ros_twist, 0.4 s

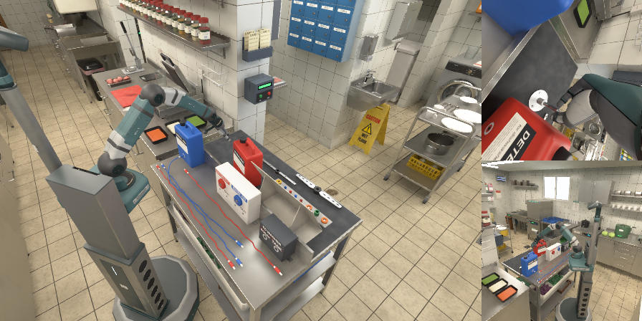R 640 -300 236, 2 -63 -78, 83 44 -34, 6, tips 15 32 125, 16 61 126, 7 43 74. Base. Camera -549 -802 1138, 72 26 -64, 34 -94 1

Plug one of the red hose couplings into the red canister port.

twist: {linear: {x: -0.033, y: 0.032, z: -0.094}, angular: {x: -0.26, y: 0.20, z: 0.55}}
gripper: {position: 0.006}
thumb: {thumb_x: 0.000, thumb_y: 0.000, thumb_z: 0.000}
index: {index_x: 0.000, index_y: 0.000, index_z: 0.000}
middle: {middle_x: 0.000, middle_y: 0.000, middle_z: 0.000}
cmd_vel: {linear: {x: 0.000, y: 0.000}, angular: {z: 0.000}}
